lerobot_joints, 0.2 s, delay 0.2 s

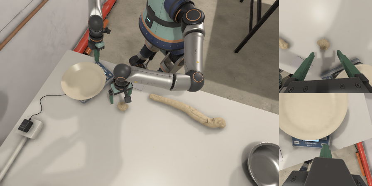R joints 101 -1 -108 73 -84 69 -127, 498 61 60, 20 7 -98, 35 -94 1, 0. L joints 74 61 -67 95 82 -94 -59, 475 348 77, 9 -2 -100, 100 -1 9, 79. Torso joints 328. Camera 569 679 835, -23 -38 -90, -90 44 4
{"right_j1.pos": 101.1, "right_j2.pos": -0.7, "right_j3.pos": -108.0, "right_j4.pos": 73.4, "right_j5.pos": -84.1, "right_j6.pos": 68.9, "right_j7.pos": -126.8, "right_grip.pos": 0, "left_j1.pos": 74.5, "left_j2.pos": 61.4, "left_j3.pos": -67.4, "left_j4.pos": 94.7, "left_j5.pos": 81.6, "left_j6.pos": -94.5, "left_j7.pos": -59.3, "left_grip.pos": 99, "t1.pos": 328.2}

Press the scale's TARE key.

{"right_j1.pos": 100.9, "right_j2.pos": -0.7, "right_j3.pos": -108.1, "right_j4.pos": 73.4, "right_j5.pos": -84.3, "right_j6.pos": 68.6, "right_j7.pos": -126.6, "right_grip.pos": 0, "left_j1.pos": 75.4, "left_j2.pos": 58.7, "left_j3.pos": -68.4, "left_j4.pos": 87.5, "left_j5.pos": 82.0, "left_j6.pos": -99.1, "left_j7.pos": -61.2, "left_grip.pos": 99, "t1.pos": 328.2}
